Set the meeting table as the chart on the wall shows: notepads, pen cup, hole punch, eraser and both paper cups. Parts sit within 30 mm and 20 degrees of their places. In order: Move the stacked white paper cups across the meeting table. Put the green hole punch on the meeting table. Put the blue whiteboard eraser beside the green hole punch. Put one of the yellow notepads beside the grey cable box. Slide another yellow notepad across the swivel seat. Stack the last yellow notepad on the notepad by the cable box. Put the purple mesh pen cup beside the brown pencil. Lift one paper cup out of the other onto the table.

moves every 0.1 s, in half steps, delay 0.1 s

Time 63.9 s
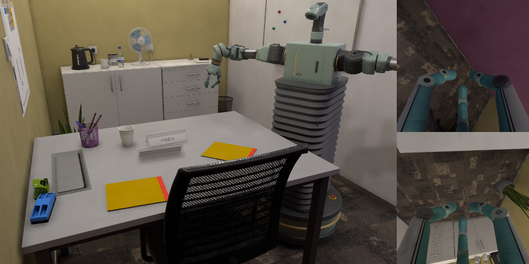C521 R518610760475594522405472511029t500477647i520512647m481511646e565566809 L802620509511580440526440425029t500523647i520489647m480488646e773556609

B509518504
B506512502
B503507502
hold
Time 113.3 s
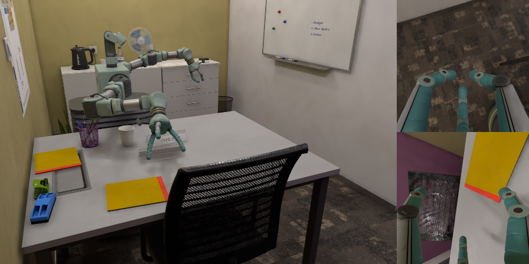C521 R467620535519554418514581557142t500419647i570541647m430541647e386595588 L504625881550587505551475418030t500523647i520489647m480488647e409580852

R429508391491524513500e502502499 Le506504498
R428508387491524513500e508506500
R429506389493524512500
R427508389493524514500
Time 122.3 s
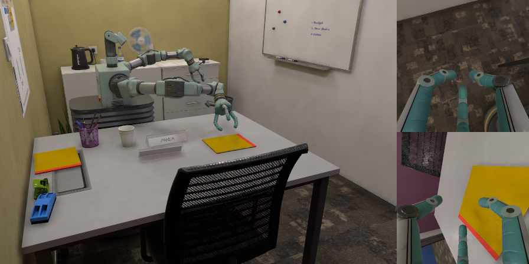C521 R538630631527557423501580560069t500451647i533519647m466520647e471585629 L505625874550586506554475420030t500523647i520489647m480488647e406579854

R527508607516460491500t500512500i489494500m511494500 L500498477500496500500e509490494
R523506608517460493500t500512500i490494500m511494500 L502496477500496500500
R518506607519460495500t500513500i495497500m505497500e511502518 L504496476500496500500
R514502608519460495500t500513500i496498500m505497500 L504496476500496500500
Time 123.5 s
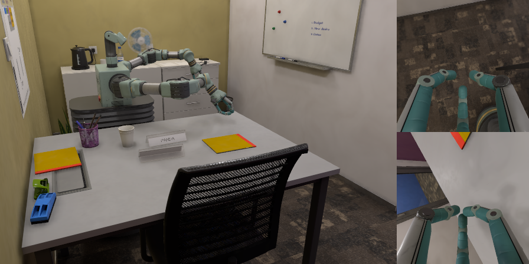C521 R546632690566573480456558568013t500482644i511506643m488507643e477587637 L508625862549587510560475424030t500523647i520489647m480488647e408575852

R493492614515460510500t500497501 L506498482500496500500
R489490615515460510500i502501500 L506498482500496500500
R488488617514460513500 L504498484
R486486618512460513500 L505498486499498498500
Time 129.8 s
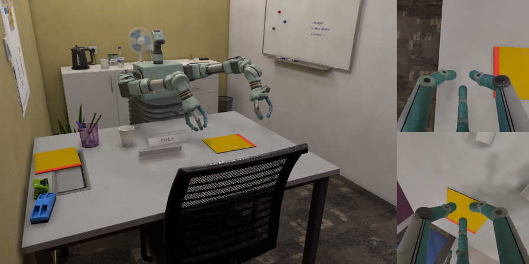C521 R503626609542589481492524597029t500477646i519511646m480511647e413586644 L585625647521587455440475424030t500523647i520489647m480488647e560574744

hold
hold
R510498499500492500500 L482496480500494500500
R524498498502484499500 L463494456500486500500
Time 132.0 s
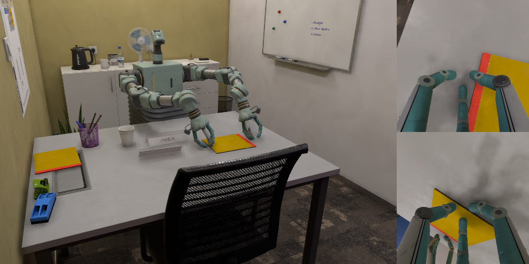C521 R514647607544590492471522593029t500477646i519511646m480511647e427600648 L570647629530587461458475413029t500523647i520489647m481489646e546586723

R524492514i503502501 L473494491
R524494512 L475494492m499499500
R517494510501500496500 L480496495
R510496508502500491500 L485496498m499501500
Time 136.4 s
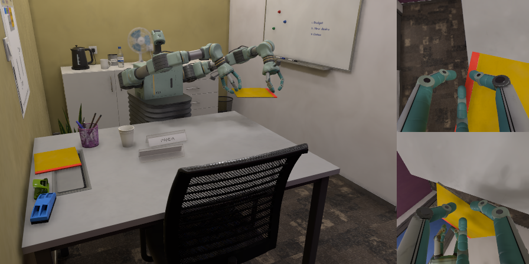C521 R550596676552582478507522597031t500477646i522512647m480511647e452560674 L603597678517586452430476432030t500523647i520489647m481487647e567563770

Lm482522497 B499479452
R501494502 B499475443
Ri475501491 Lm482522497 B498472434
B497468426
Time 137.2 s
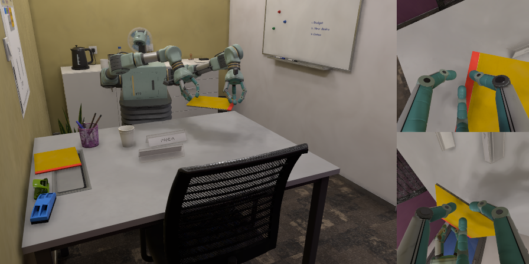C521 R487596632541583461542521588030t500477646i521511646m480511647e398560665 L537597614499586450410477462029t500523647i520489647m481487646e540563717

Ri474502491 Lm480524497 B497465418
B497467422
B498469427
Ri474503491 Lm480525497 B498472435
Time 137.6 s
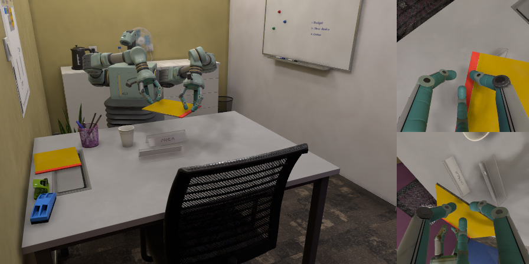C521 R441596617531583453561521577030t500477646i521511647m480511647e363560670 L487597589488586451404477483030t500523647i520489647m481487647e512563688

B499476443
B499480454
Ri473503490 B500485464
B499490477
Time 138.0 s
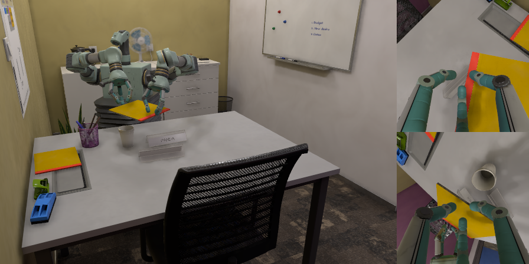C521 R410596613524583449572521567030t500477646i521511647m480511647e338560678 L450597578481586454403477498030t500523647i520489647m481487647e488563671

Lm480525496 B500495488
Ri473502490 B502498490
L487494512 B508497480
Lm480525496 B515495462
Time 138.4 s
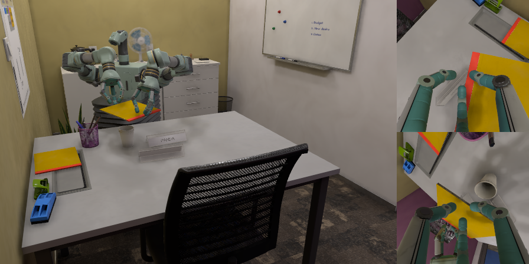C521 R402595613521583448574521564030t500477646i521512647m480511647e332560681 L441596576478586454403477502030t500523647i520489647m481487647e481563667

Ri473501490 B521491446
B525489435
Lm479525496 B527488430
B527488430
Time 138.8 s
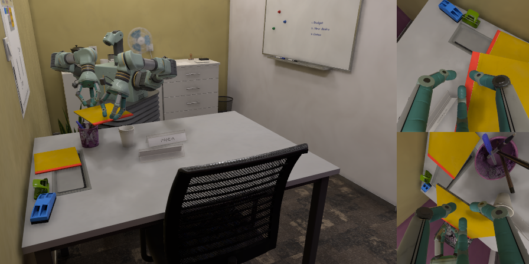C521 R372596604513583445583521551030t500477646i520512647m480511647e316560683 L404597561472586458404477517029t500523647i520489647m482487646e461563648

B524489435
Ri472501489 B520491446
B514494461
B508497478
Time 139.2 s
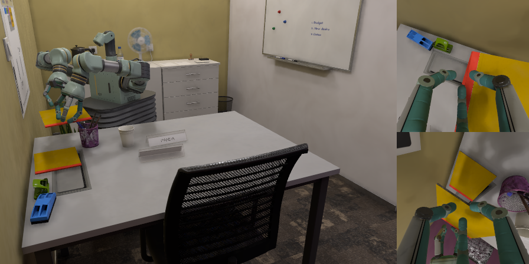C521 R338596601503583444591521536030t500477646i520512647m480511647e295560688 L363597553465586464409477534029t500523647i520489647m482487646e433563628

hold
Lm478525497
hold
hold
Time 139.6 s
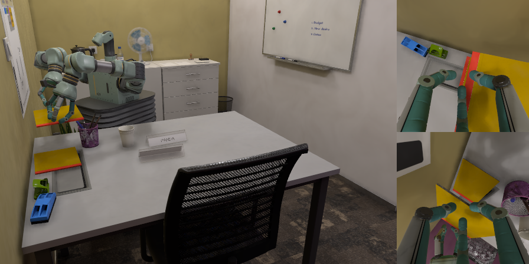C521 R335595601502583444592521534030t500477646i520512647m480511647e292560690 L359596553464586464409477536030t500523647i520489647m481487647e427563624

Lm479525496
hold
hold
Ri473501488
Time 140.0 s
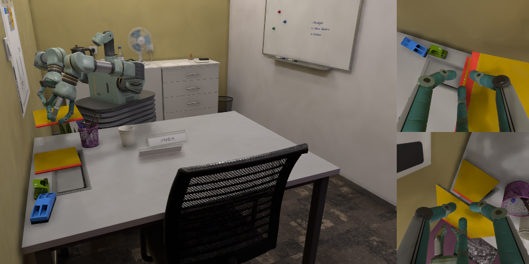C521 R334596601502583444592521534030t500477646i520512647m480511647e292560690 L358597553464586464409477536030t500523647i520489647m481487647e426563624

hold
hold
Ri474501489
R506500492 L487498514
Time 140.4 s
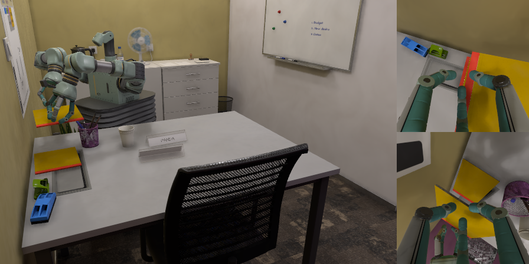C521 R334596601502583444592521534029t500477646i519511646m480511647e292560690 L358597553464586464409477536030t500523647i520489647m481486647e426563624

R498516476i475502490 L479512499
R491534457 L470530481
R484556446 L465552470
R486568448i475502491 L465564470
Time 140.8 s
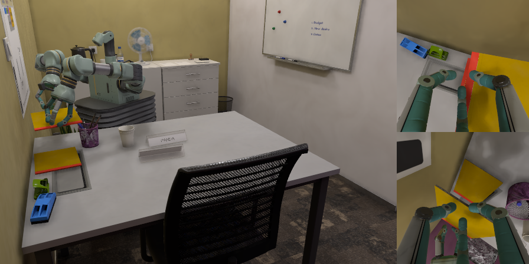C521 R332599597502583444592521534029t500477646i519511646m480511647e292563689 L356600549464586464409477536030t500523647i520489647m481486647e424564623

R495576464 L472572487m480526496
R503576479i476502491 L480572501
R508578492 L485574514
R509578495i475502491 L486574518
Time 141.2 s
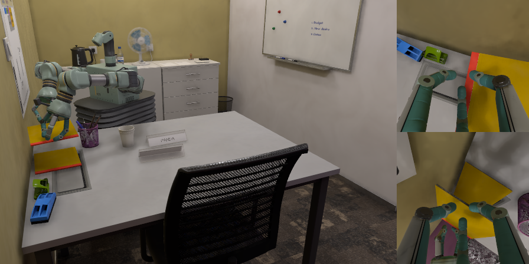C521 R329615591502583444592521534029t500477646i519511646m480511647e292574685 L354616544464586465409477536030t500523647i520489647m480486647e419573620

R509578495 L486576518m481526496
R509578495 L486578518
R509578495i475502491e500552492 L486578518
R509576495e502546493 L486576518
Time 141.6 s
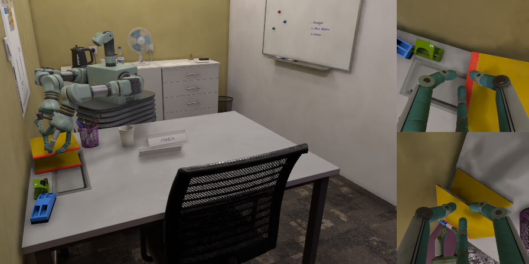C521 R330627591502583444592521534030t500477646i520512647m480511647e290581684 L354628544464586464409477536030t500523647i520489647m481487647e421578619

R509566495e506544492 L486564518
R509552495 L486552518
R509538495i474502490 L486538518
R509528495 L486530518
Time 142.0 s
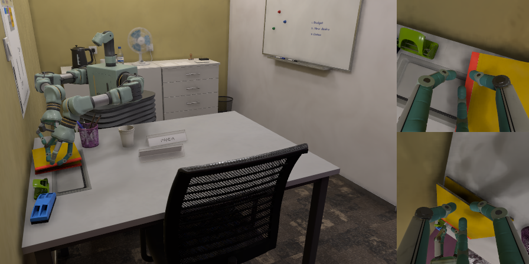C521 R329639591502583444592521534030t500477646i521512647m480511647e289587684 L354640544464586464409477536030t500523647i520489647m481487647e422585618

R509516495 L488516518
Ri474501489
hold
hold
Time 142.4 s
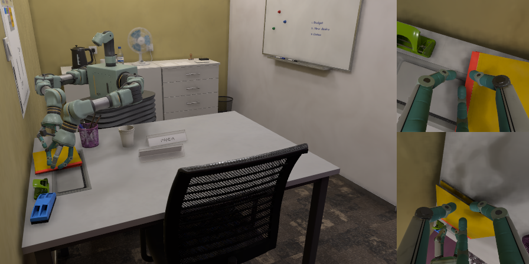C521 R329643591502583444592521534030t500477646i520512647m480511647e289590684 L354643544464586464409477536030t500523647i520489647m481487647e422587618

hold
R506496500 L490498511
R504496507 L495498503
R499496513 L498496494
R498494515 L502494491
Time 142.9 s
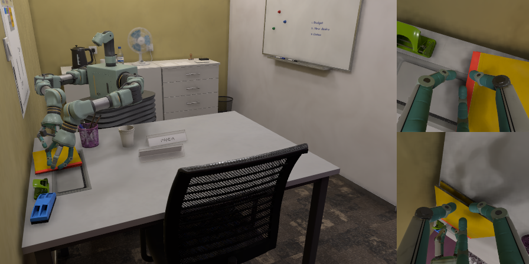C521 R329643592502583444592521534028t500477646i518512646m480511647e288590684 L354644543464586465410477536030t500523647i520489647m479490647e422587617

R494494518i480501492 L505494488m483520496
R494492518i485503494 L505492488m486516496
R495472514i490504496 L502472493m489511497
R498446507i495503498m500500499 L500446500m494506498
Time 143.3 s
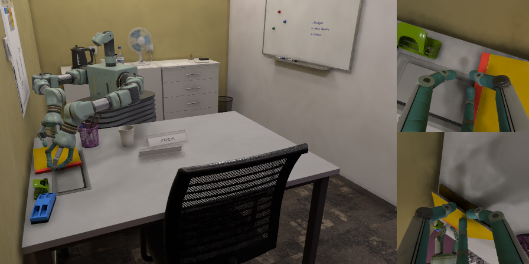C521 R328642595503582443592521534025t500477646i504514641m479512647e284589686 L356643539463587466410476535036t500523647i520489647m468506645e419588617

R501416504i499501500m501500499 L499414504m498502500
R502400501i502501502 L500398506m500500501
R501406502i505500503 L499402504m502498501
R501424502i507500503 L499422504m504497500
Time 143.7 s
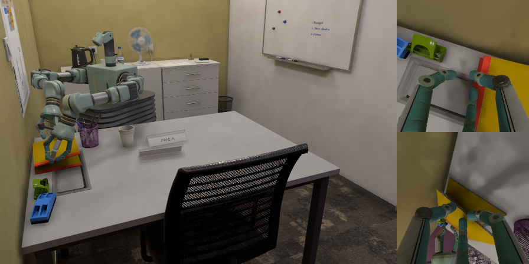C521 R328629596503582442592520533026t500477646i504517642m480512646e284580687 L356630539463587466410475535037t500523647i520489647m466506645e417580618

R499456504i511498503 L501456504m510489501
Ri512497503 L501480504m510488501
Ri509496502 Lm508490501
Lm505493500
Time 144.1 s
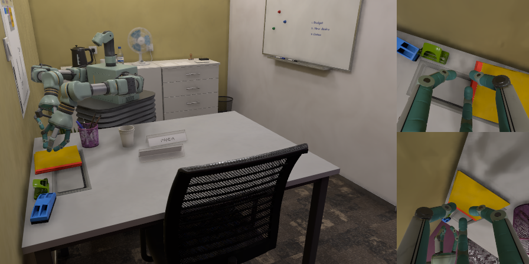C521 R328622596503582442592520533028t500477646i515514645m480512646e285577687 L356622539463587466410475535031t500523647i520489647m475496646e416578618

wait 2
Lm501499500
L499496504
R499496502
hold
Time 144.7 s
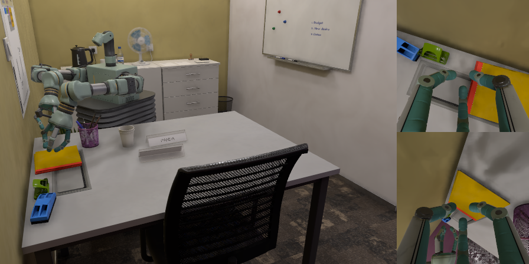C521 R328621596503582442592520533029t500477646i519511646m480512646e285577687 L356622539463587466410475535030t500523647i520489647m480489646e416578618

hold
R499496504
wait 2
L501480527504490501500t500508500i507496500m493496500
L503462551509482504500t500517500i515492500m486492500
L509442578514470507500t500523500i520488500m480488500
L513436594517464508500t500525500i523487500m477487500
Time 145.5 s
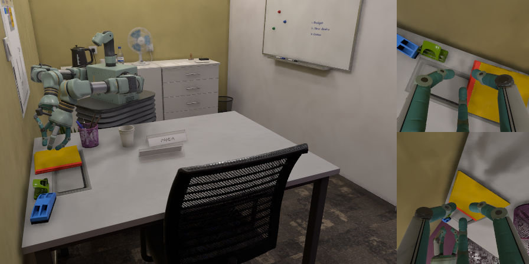C521 R328621596503582442592520533029t500477646i519511646m480512646e285577687 L356620542464587467408474530044t500531647i526485647m474485647e419576619

L513436602519460507500t500526500i524486500m476486500
L513440604519460507500
L512446607519460507500t500510499
L512450608519460507500
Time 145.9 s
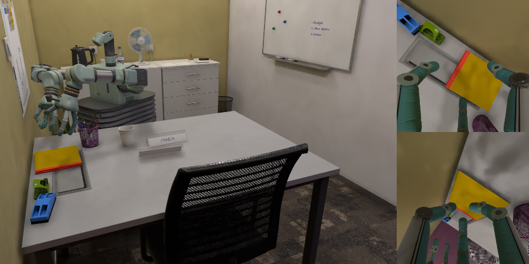C521 R328621596503582442592520533029t500477646i519511646m480512646e285577687 L358609559467589468406467505107t500562647i553469647m447470647e431568623

L513456610520460505500m498499500e535468524
L515460610520458505500e531470523
L515466612518458506500e528474521
L515472612518458506500
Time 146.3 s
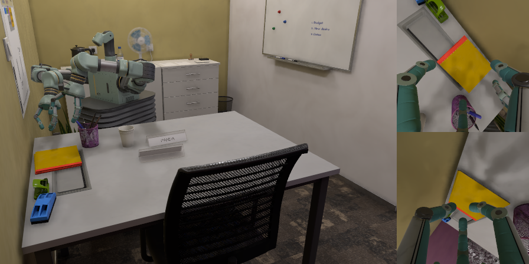C521 R328621596503582442592520533029t500477646i519511646m480512646e285577687 L361601578471591470409464478114t500566646i556468647m443468647e439563628

L516478614516460506500
L514482614518460506500
L516488614516460506500
L514492608516460504500
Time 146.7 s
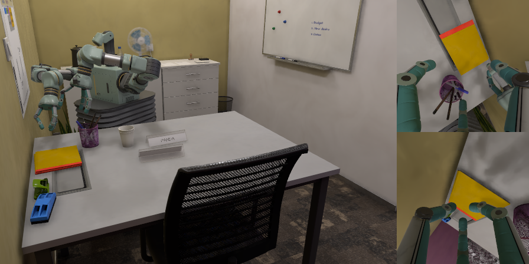C521 R328621596503582442592520533029t500477646i519511646m480512646e285577687 L364597598475593472420464452114t500566646i556468647m443467647e444560631

L512496590511468503500
L510498568509476502500
L506500538507486502500
L503500518504494501500
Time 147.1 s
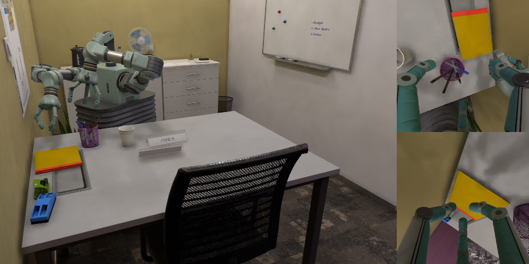C521 R328621596503582442592520533029t500477646i519511646m480512646e285577687 L366597615479594474433466434114t500566646i556468647m443467647e446559633

hold
hold
L499496502
hold
hold
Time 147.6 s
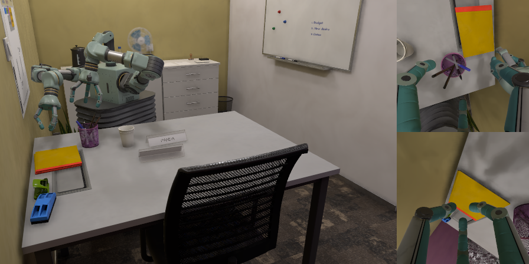C521 R328621596503582442592520533029t500477646i519511646m480512646e285577687 L366597617479595475435468431114t500566646i556468647m443467647e447559633

hold
L498496501
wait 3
L501522502
L502548501
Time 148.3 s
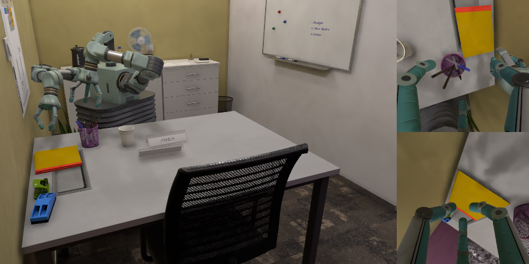C521 R328621596503582442592520533029t500477646i519511646m480512646e285577687 L366597617479595475435468431114t500566646i556468647m443467647e447559633

L502570501
L501574504
L501574504e508534490
L499574504
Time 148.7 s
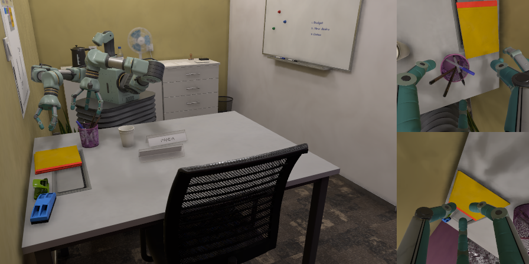C521 R328621596503582442592520533029t500477646i519511646m480512646e285577687 L367608616479595475435468431114t500566646i556468647m443467647e448564631

L499574502
L499574502
L501566502
L501554502
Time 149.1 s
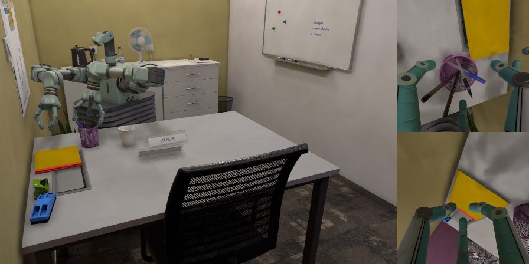C521 R328621596503582442592520533029t500477646i519511646m480512646e285577687 L366622616479595475435468431114t500566646i556468647m443467647e449570629

L501542504
L499532502
L501520504
hold
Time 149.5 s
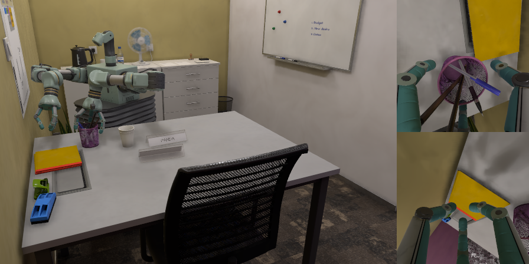C521 R328621596503582442592520533029t500477646i519511646m480512646e285577687 L367631616479595475435468431114t500566646i556468647m443467647e449575628

hold
L499496502
hold
Lt500494500i497502500m503502500
Lt500486500i490506500m510505500
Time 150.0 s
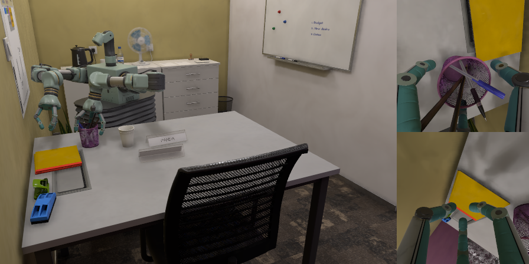C521 R328621596503582442592520533029t500477646i519511646m480512646e285577687 L367632616479595475435468431114t500566646i556468647m443467647e449575628

Lt500488500m510505500
Lt500493500i490506500m510505500
Lt500509500i491505500m509506500
Lt500504501i495503500m504503500
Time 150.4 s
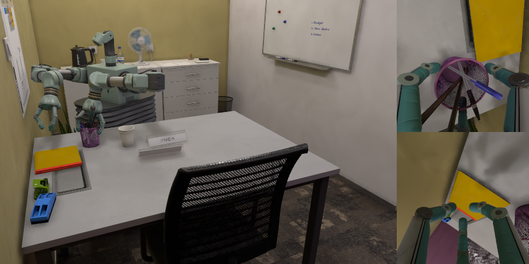C521 R328621596503582442592520533029t500477646i519511646m480512646e285577687 L367632616479595475435468431092t500553646i547473647m453473647e449575628

Lt500494500i488507499m511506499
Lt500483499i480511496m520510496
hold
Lt500488499i480510496m520511496
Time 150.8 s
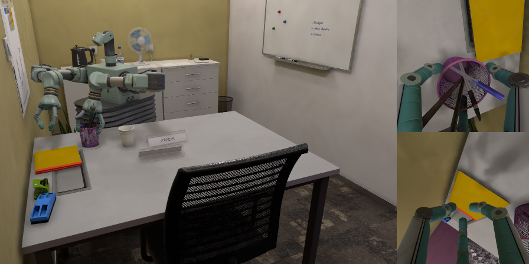C521 R328621596503582442592520533029t500477646i519511646m480512646e285577687 L367632616479595475435468431087t500555647i544476647m456475647e449575628

R501500502 L501494502
R503508497501502502500 L501480502t500489500
R508520492503504505500 L501462502
R512532493508508508500 L499438502
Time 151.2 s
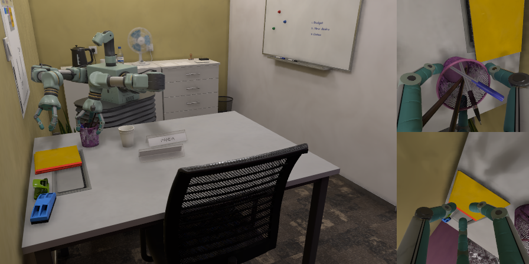C521 R328622595503582442592520533029t500477646i519511646m480512646e285577687 L367632616479595476435468431086t500554647i543476647m456475647e449575628

R515540500511510510500 L502422501
R514542523513512509500 L517420487498492501500e510466516
R512538544511512510500 L539432469500482500500
R510528561510512508500 L564460446500472500500
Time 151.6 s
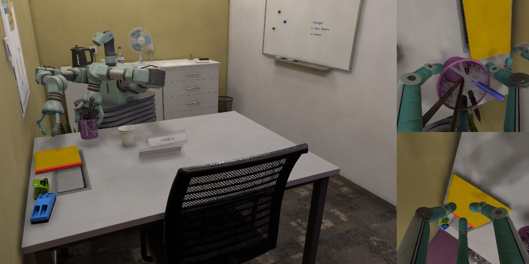C521 R330629595495585448593523529029t500477646i519511646m480512646e292579684 L368620616479595475436467431087t500555647i543476647m456476647e450570630

R508522568510510506500e490478509 L581486431500464500500i480509496m520510496
R507514573509508504500 L590502420499460498500
R503510574509506504500 L592504417499458498500
R503506574507506504500 L589498416499458498500
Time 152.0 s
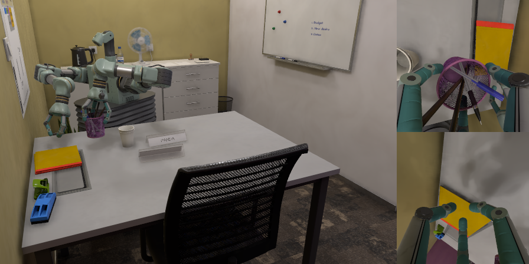C521 R332634608488588454594526524029t500477646i519511646m480512646e289574686 L383616602485595471453468418087t500554647i543476647m456476647e460573635

R502506570507506502500 L589492416498458501500
R502504562 L588488418498460501500
R502502553504502501500 L585486423498462501500
R501500541504502501500 L570488436499468498500m520509496e505498505
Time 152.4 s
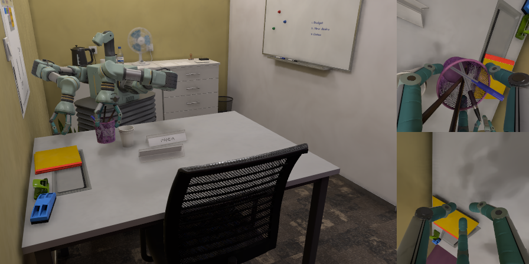C521 R332636619485589457594526523029t500477646i519511646m480512646e287570688 L397615588492595469473468409087t500554647i543476647m456476647e463576637

R500498531 L551488451499476498500e498492501
L528492474499486498500
hold
R499498504
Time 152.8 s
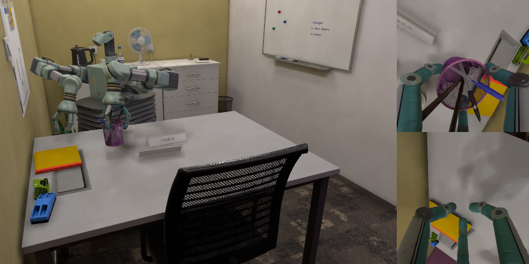C521 R332636625485590459594526522029t500477646i519511646m480512646e285568689 L408614578497595468488468406087t500554647i543476647m456475647e464576638

hold
Li479508496
B500500499
B499502492
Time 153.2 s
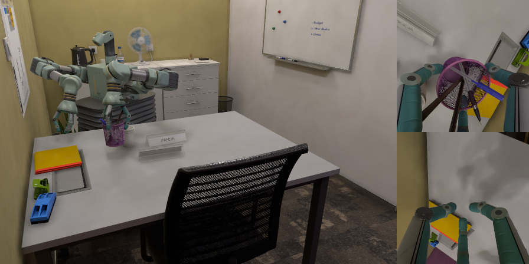C521 R332636625485590459594526522029t500477646i519511646m480512646e285568689 L408614578498595468489468406087t500554647i543475647m456475647e464576638

B496506480
Lm522509496 B493511464
L503496503 B491515450
B490519439
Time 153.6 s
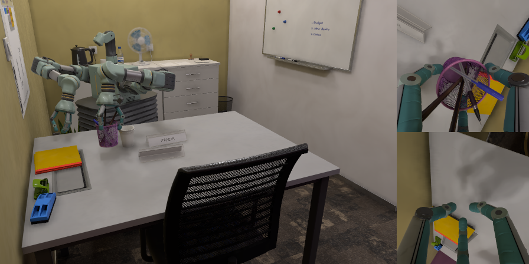C521 R326636628481590461596526514029t500477646i519511646m480512646e285568697 L397614575495595468480468407086t500554647i543475647m456475647e459576630

B488522430
B487523424
B487524422
B487524423
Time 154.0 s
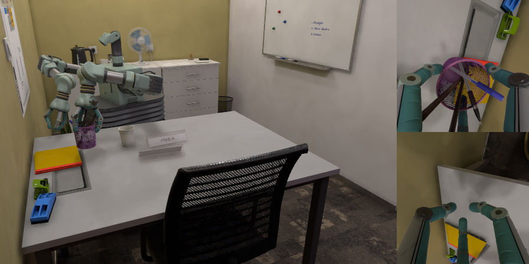C521 R314636637474590465596526496029t500477646i519511646m480512646e286568709 L375614571489595470464468412086t500554647i543475647m456475647e447576617

B488522427
B489519435
B491516446
B493513458
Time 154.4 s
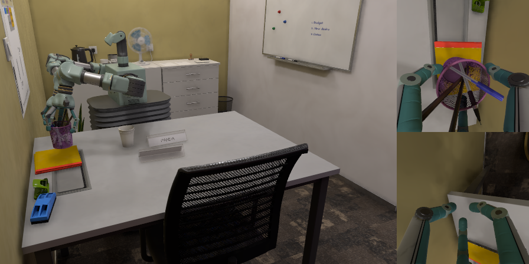C521 R303636648468590470594526478029t500477646i519511646m480512646e290568726 L350614572483595472448468421086t500554647i543475647m456475647e429576602

B495508473
B498504488
hold
L501494504m522508496
